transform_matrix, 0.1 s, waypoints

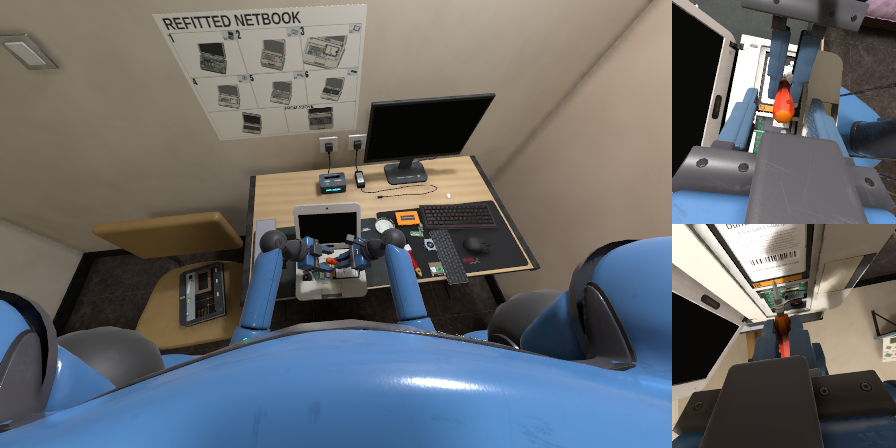R 375 -39 846, 1 71 -71, -100 1 0, 15. L 376 -6 873, -1 -68 -73, -100 1 0, 55. Base. Head -5 60. Camera 97 -5 1614, 49 -4 -87, -8 -100 0
right matrix: -0.007 -1.000 0.008 0.375 -0.708 0.010 0.706 -0.039 -0.706 -0.001 -0.708 0.846; gripper: 0.015
left matrix: -0.010 -1.000 -0.008 0.376 -0.732 0.013 -0.681 -0.006 0.681 0.000 -0.733 0.873; gripper: 0.055
base: 0.000 0.000 0.000
head: -0.081 1.051

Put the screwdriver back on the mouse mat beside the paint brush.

right matrix: 0.055 -0.999 0.001 0.376 -0.721 -0.038 0.692 -0.055 -0.691 -0.039 -0.722 0.837; gripper: 0.000
left matrix: 0.112 -0.994 0.004 0.390 -0.762 -0.089 -0.642 0.034 0.638 0.069 -0.767 0.888; gripper: 0.094
head: -0.091 1.051
